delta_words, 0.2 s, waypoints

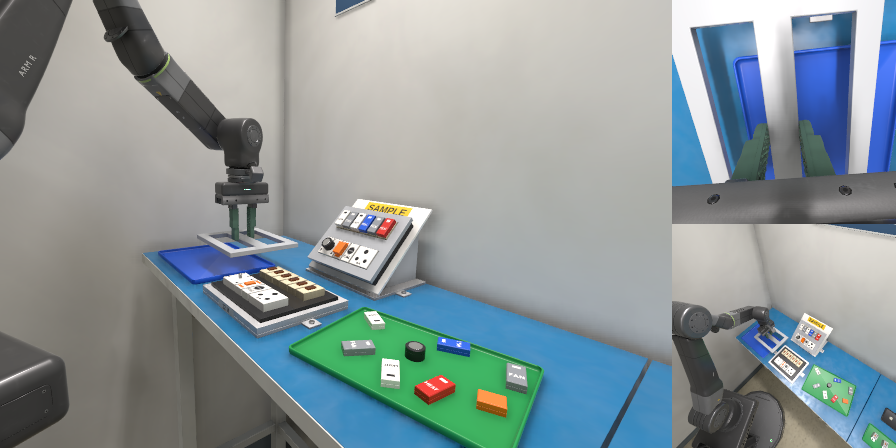R -212 170 789, 0 100 1, -77 1 -64, 27. Camera 248, 1 17 98, 100 -4 0

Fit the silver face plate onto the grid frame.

R right 28 near 58 tipaway 0 close 27
